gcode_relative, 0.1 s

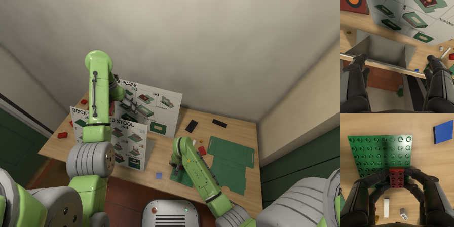R 341 -54 25, 0 0 -100, 32 95 0, 25, tips 18 -21 145, 18 20 145, -18 19 146, -18 -21 145. L 518 235 302, 0 0 -100, -1 -100 0, 126, tips 18 74 147, 18 -74 147, -18 -74 147, -18 74 147. Base. Head 0 55. Camera 104 0 859, 57 0 -82, 0 -100 0

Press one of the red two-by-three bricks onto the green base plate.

T1 G91 G1 X0.0 Y0.0 Z0.0 A0.0 B0.0 C0.0 S10.1
T1 M100 (thumb) 0.0 -12.2 7.0
T1 M100 (index) 0.0 15.2 10.8
T1 M100 (middle) 0.0 15.1 11.0
T1 M100 (ring) 0.0 -16.8 11.8
